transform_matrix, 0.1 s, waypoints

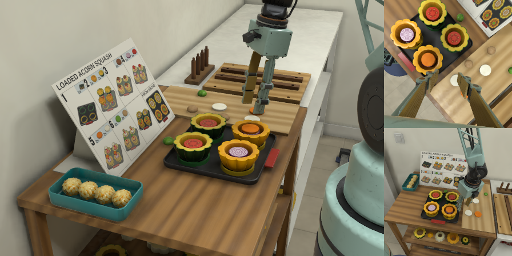R 148 -658 107, 16 4 -99, 29 -96 1, 65. Base. Camera 424 618 713, -6 -88 -48, -100 7 0
matrix: 0.945 0.287 0.160 0.148 0.284 -0.958 0.041 -0.658 0.165 0.007 -0.986 0.107; gripper: 0.065
base: 0.000 0.000 0.000

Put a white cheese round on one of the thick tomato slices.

matrix: 0.928 0.370 0.041 0.138 0.370 -0.929 0.005 -0.693 0.040 0.011 -0.999 0.089
